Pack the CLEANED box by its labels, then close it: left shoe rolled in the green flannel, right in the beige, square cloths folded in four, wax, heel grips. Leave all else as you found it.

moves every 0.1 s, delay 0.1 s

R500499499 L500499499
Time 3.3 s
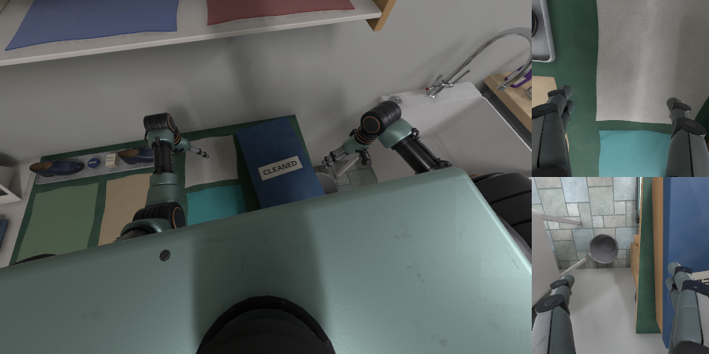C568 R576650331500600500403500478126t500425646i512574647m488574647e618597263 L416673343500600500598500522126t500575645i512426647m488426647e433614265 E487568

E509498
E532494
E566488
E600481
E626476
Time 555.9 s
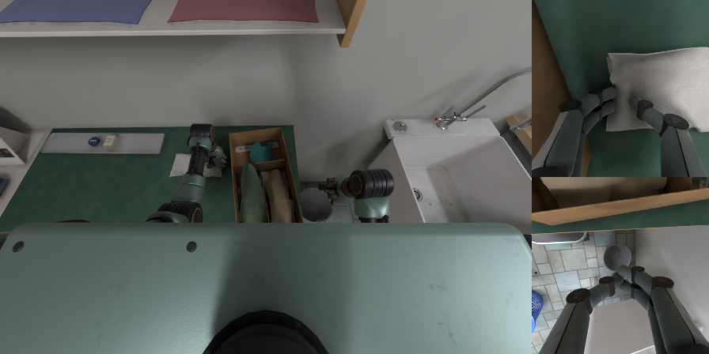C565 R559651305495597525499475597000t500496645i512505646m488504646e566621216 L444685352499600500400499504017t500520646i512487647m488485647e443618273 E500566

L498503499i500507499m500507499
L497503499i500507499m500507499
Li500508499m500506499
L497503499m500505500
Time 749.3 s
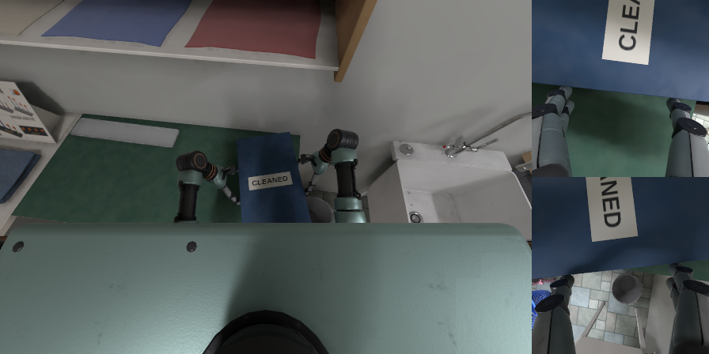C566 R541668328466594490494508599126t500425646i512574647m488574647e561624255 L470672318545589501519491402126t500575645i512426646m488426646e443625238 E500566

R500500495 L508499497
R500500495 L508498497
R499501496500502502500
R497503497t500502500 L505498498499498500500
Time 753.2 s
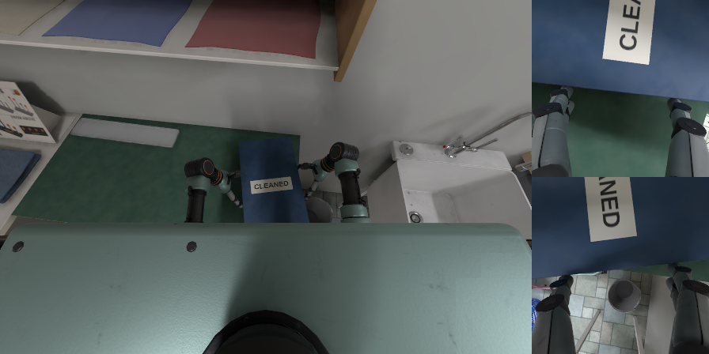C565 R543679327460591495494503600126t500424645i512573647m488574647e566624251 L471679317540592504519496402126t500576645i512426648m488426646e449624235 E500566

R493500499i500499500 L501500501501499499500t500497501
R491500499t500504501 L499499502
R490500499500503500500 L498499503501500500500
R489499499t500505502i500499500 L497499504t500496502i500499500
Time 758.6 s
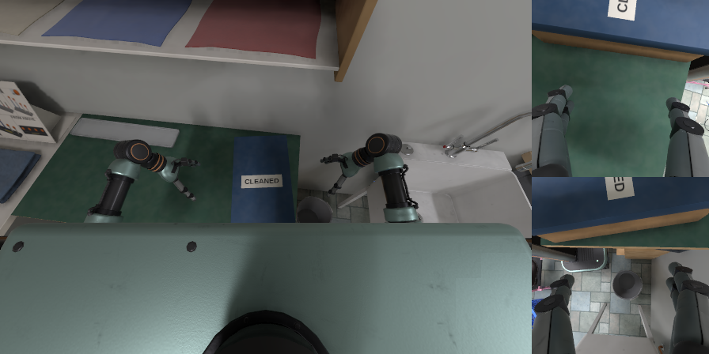C566 R563659324459591498504504600126t500425646i512574647m488574647e593618246 L429659319541591501511496401126t500575646i512426646m488426646e396611240 E500566

hold
hold
R500499499
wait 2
R501499499
hold
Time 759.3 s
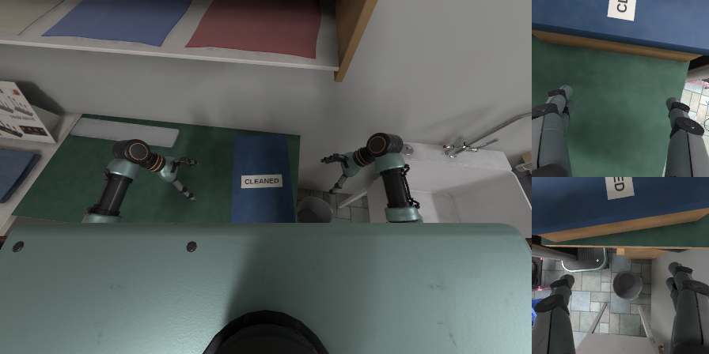C566 R563659324459591498504504600126t500425646i512574647m488574647e594618246 L429659319541591501511496401126t500575646i512426646m488426646e395610240 E500566

hold
hold
hold
hold
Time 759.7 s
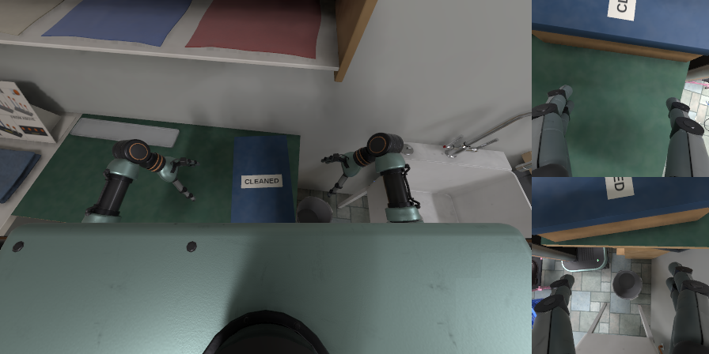C566 R563659324459591498504504600126t500425646i512574647m488574647e594617246 L429659319541591501511496401126t500575646i512426646m488426646e395610240 E500566

hold
hold
hold
hold
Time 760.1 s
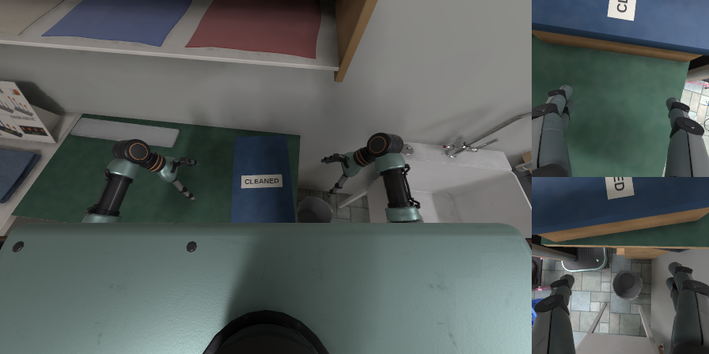C566 R563659324459591498504504600126t500425646i512574647m488574647e594617246 L429659319541591501511496401126t500575646i512426646m488426646e395610240 E500566

done
